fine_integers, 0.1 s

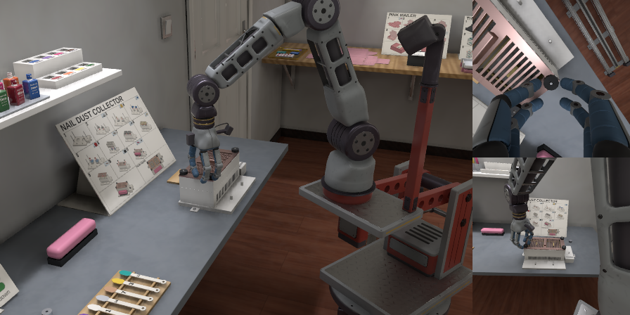R 775 -148 900, 0 0 -100, 9 100 0, 29, tips 18 -22 147, 18 22 146, -18 22 147, -18 -22 146. Base. Camera 1489 954 1530, -55 -73 -40, -80 60 0
77476,-14794,89983,-1426,-31366,39,2862,1817,-2244,14691,1842,2218,14637,-1842,2163,14656,-1842,-2201,14630,0,0,0

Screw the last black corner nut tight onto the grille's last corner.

77268,-13890,89983,6994,-30543,-31,2874,1817,-2242,14696,1842,2279,14638,-1842,2194,14664,-1842,-2210,14625,1,-2,0
